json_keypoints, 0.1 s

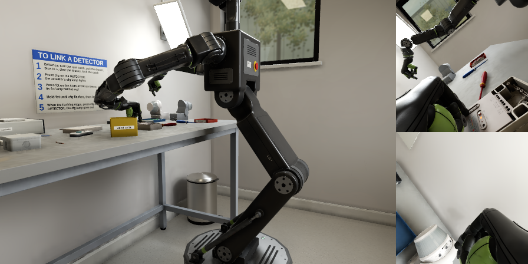R 702 -289 1024, 4 -20 -98, 98 20 0, 0, tips 21 44 81, 17 48 124, 6 43 74, -10 40 66, -22 38 60. L 443 165 888, -6 -52 -85, 9 85 -52, 0, tips 21 -44 80, 17 -50 125, 6 -44 74, -10 -41 66, -22 -39 60. Base. Camera -474 1201 988, 49 -86 -12, -87 -49 -1
{"right": {"points": [697.1, -265.2, 1141.8, 692.2, -291.3, 1024.3, 711.8, -287.4, 1024.3], "thumb": [21.4, 44.1, 80.6], "index": [17.4, 47.6, 124.5], "middle": [5.9, 43.1, 74.4], "ring": [-10.1, 39.9, 66.2], "little": [-22.2, 38.3, 60.1]}, "left": {"points": [450.4, 227.1, 990.8, 443.9, 173.7, 883.1, 442.1, 156.7, 893.5], "thumb": [20.7, -44.1, 80.2], "index": [16.8, -49.7, 125.1], "middle": [5.9, -43.7, 74.3], "ring": [-10.1, -40.6, 66.2], "little": [-22.0, -38.7, 59.7]}, "base": [0.0, 0.0, 0.000]}

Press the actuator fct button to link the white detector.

{"right": {"points": [697.9, -264.9, 1141.3, 692.8, -291.0, 1023.9, 712.4, -287.0, 1023.8], "thumb": [21.4, 44.2, 80.7], "index": [17.7, 47.3, 124.4], "middle": [6.0, 43.5, 75.1], "ring": [-10.2, 39.8, 66.6], "little": [-22.1, 38.3, 60.2]}, "left": {"points": [449.6, 226.2, 982.4, 442.8, 174.0, 874.1, 441.0, 156.9, 884.4], "thumb": [20.7, -44.2, 80.2], "index": [17.5, -44.1, 123.3], "middle": [5.8, -43.8, 75.0], "little": [-21.7, -38.8, 59.8]}}
